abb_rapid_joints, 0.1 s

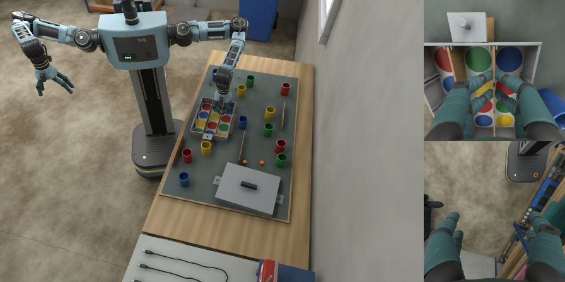R joints 48 111 -27 131 -64 97 120, 296 -370 232, 0 0 -100, 0 100 0, 112, tips 19 -66 131, 19 66 131, -19 66 131, -19 -66 131. L joints 62 96 -74 123 -93 79 97, 349 396 53, 0 -1 -100, 36 93 -1, 0, tips 19 6 131, 19 -7 131, -19 -7 130, -19 7 130. Torso joints 687. Base. Camera 1359 204 1135, -60 8 -80, 13 99 1
T_ROB_R: MoveAbsJ [48.2,111.3,-27.3,131.3,-64.2,97.1,119.6], vmax, fine, tool0;
T_ROB_R: g_MoveTo 111.7;
T_ROB_R: Set_thumb [18.6,-65.8,131.2];
T_ROB_R: Set_index [18.6,65.7,131.2];
T_ROB_R: Set_middle [-18.6,65.7,131.2];
T_ROB_R: Set_ring [-18.6,-65.7,131.2];
T_ROB_L: MoveAbsJ [62.2,96.2,-73.6,123.2,-93.5,78.9,96.6], vmax, fine, tool0;
T_ROB_L: g_MoveTo 0.0;
T_ROB_L: Set_thumb [18.6,6.0,130.9];
T_ROB_L: Set_index [18.6,-7.4,131.0];
T_ROB_L: Set_middle [-18.6,-7.0,130.4];
T_ROB_L: Set_ring [-18.6,6.6,130.3];
Set_torso [687.4];
Set_base [0.0,0.0,0.0];

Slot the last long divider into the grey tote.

T_ROB_L: MoveAbsJ [62.1,96.3,-73.7,123.2,-93.6,78.7,96.6], vmax, fine, tool0;
T_ROB_L: Set_thumb [18.6,7.0,130.9];
T_ROB_L: Set_index [18.6,-6.4,131.0];
T_ROB_L: Set_middle [-18.6,-8.0,130.4];
T_ROB_L: Set_ring [-18.6,5.6,130.3];
Set_base [0.1,0.0,0.0];
